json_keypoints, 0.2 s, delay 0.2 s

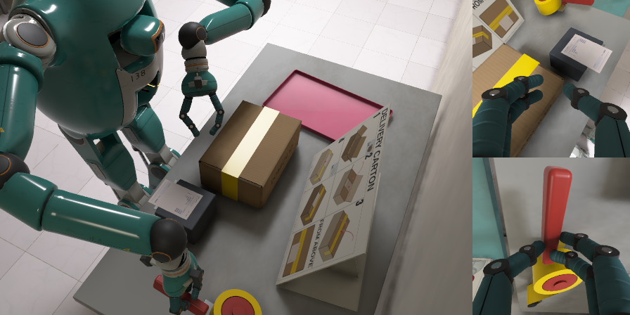R 515 -448 89, 9 1 -100, -10 100 0, 11, tips 0 -17 146, 12 19 148, -12 4 141. L 359 -77 175, 41 -57 -71, -85 -52 -8, 25, tips 0 24 145, 12 -19 147, -12 -19 147. Base. Camera 765 -725 993, -28 57 -77, 90 44 0
{"right": {"points": [505.0, -449.2, 208.2, 516.8, -463.8, 88.7, 513.7, -432.7, 88.7], "thumb": [0.0, -16.9, 145.9], "index": [11.5, 18.7, 147.8], "middle": [-11.5, 4.2, 140.6]}, "left": {"points": [309.2, -8.7, 260.3, 339.3, -88.5, 172.8, 378.1, -65.0, 176.6], "thumb": [0.0, 24.0, 145.4], "index": [11.5, -18.5, 146.9], "middle": [-11.5, -18.7, 146.6]}, "base": [0.0, 0.0, 0.000]}

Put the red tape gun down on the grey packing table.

{"right": {"points": [502.8, -449.8, 164.6, 505.5, -459.5, 44.6, 503.5, -439.6, 44.6], "thumb": [0.0, -4.5, 141.6], "index": [11.5, 1.6, 140.8], "middle": [-11.5, 10.3, 144.6]}, "left": {"points": [309.3, -8.7, 260.6, 343.5, -86.0, 173.5, 374.2, -67.4, 176.5], "thumb": [0.0, 17.1, 144.3], "index": [11.5, -14.0, 145.9], "middle": [-11.5, -15.3, 145.5]}}
